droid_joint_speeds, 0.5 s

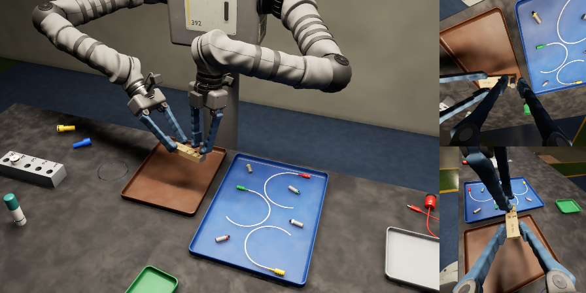R joints 86 37 -100 110 -125 32 -1, 557 52 976, 36 73 -59, 93 -28 23, 29. L joints 74 34 -65 104 -154 124 170, 569 130 997, 23 -6 -97, 48 87 6, 22. Camera 1322 423 1651, -74 -24 -63, -30 95 -1

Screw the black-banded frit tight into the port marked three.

[0.00, 0.00, 0.00, 0.00, 0.00, 0.00, 0.00, 0.84, 0.00, 0.00, 0.00, 0.00, 0.00, 0.00, 0.00, 1.00]
